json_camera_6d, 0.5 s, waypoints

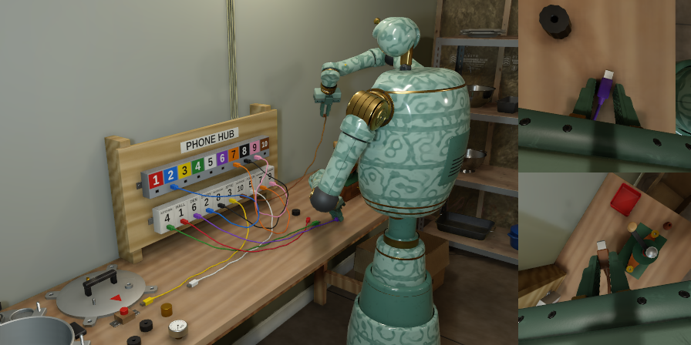R 292 -265 2141, -3 73 68, 100 -4 8, 14. L 321 182 1964, 40 72 57, 62 24 -74, 26. Base. Camera 818, -2 -95 -32
{"right": {"position": [0.292, -0.265, 2.141], "rotation": [-0.091, -0.683, 0.724, 0.995, -0.043, 0.085], "gripper": 0.014}, "left": {"position": [0.321, 0.182, 1.964], "rotation": [0.669, -0.656, 0.350, 0.624, 0.241, -0.743], "gripper": 0.026}, "base": [0.000, 0.000, 0.000]}

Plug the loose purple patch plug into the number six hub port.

{"right": {"position": [0.293, -0.265, 2.141], "rotation": [-0.092, -0.681, 0.726, 0.995, -0.045, 0.084], "gripper": 0.000}, "left": {"position": [0.322, 0.182, 1.963], "rotation": [0.665, -0.657, 0.355, 0.630, 0.239, -0.739], "gripper": 0.000}, "base": [0.000, 0.000, 0.000]}
